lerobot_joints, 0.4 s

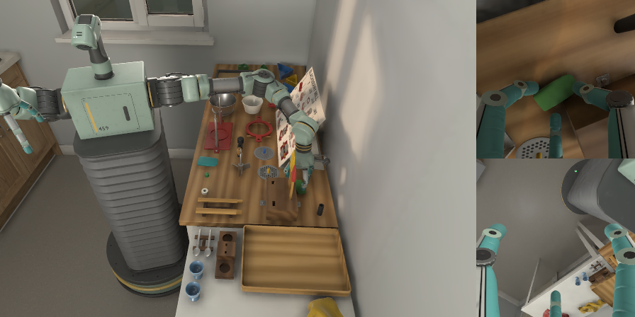R joints 137 44 -88 110 -98 140 111, 321 -206 416, 0 0 -100, 0 100 0, 142, tips 0 -82 147, 71 41 147, -71 41 147. L joints 112 97 -122 84 -112 83 -41, 336 664 31, 18 -2 -98, 98 -8 18, 56, tips 0 36 147, 31 -18 147, -31 -18 146. Torso joints 371. Base. Camera 1138 229 959, -72 16 -67, 23 97 0
{"right_j1.pos": 137.1, "right_j2.pos": 44.2, "right_j3.pos": -87.7, "right_j4.pos": 110.3, "right_j5.pos": -97.8, "right_j6.pos": 139.6, "right_j7.pos": 111.2, "right_grip.pos": 100, "right_thumb_x.pos": 0.0, "right_thumb_y.pos": -81.8, "right_thumb_z.pos": 146.7, "right_index_x.pos": 70.7, "right_index_y.pos": 40.8, "right_index_z.pos": 146.7, "right_middle_x.pos": -70.7, "right_middle_y.pos": 40.8, "right_middle_z.pos": 146.7, "left_j1.pos": 112.4, "left_j2.pos": 96.8, "left_j3.pos": -121.9, "left_j4.pos": 84.4, "left_j5.pos": -112.4, "left_j6.pos": 83.0, "left_j7.pos": -41.1, "left_grip.pos": 39, "left_thumb_x.pos": 0.0, "left_thumb_y.pos": 35.8, "left_thumb_z.pos": 146.9, "left_index_x.pos": 31.1, "left_index_y.pos": -17.6, "left_index_z.pos": 146.6, "left_middle_x.pos": -31.1, "left_middle_y.pos": -17.9, "left_middle_z.pos": 146.5, "t1.pos": 371.1, "forward.pos": 0.0, "left.pos": 0.0, "turn_left.pos": 0.0}

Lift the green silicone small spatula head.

{"right_j1.pos": 137.1, "right_j2.pos": 44.1, "right_j3.pos": -87.6, "right_j4.pos": 110.3, "right_j5.pos": -97.8, "right_j6.pos": 139.6, "right_j7.pos": 111.3, "right_grip.pos": 100, "right_thumb_x.pos": 0.0, "right_thumb_y.pos": -81.8, "right_thumb_z.pos": 146.7, "right_index_x.pos": 70.7, "right_index_y.pos": 40.8, "right_index_z.pos": 146.8, "right_middle_x.pos": -70.7, "right_middle_y.pos": 40.8, "right_middle_z.pos": 146.8, "left_j1.pos": 111.3, "left_j2.pos": 96.4, "left_j3.pos": -124.0, "left_j4.pos": 84.0, "left_j5.pos": -110.2, "left_j6.pos": 78.9, "left_j7.pos": -39.8, "left_grip.pos": 39, "left_thumb_x.pos": 0.0, "left_thumb_y.pos": 35.8, "left_thumb_z.pos": 146.9, "left_index_x.pos": 31.1, "left_index_y.pos": -17.4, "left_index_z.pos": 146.5, "left_middle_x.pos": -30.6, "left_middle_y.pos": -17.4, "left_middle_z.pos": 146.4, "t1.pos": 371.1, "forward.pos": 0.0, "left.pos": 0.0, "turn_left.pos": 0.0}
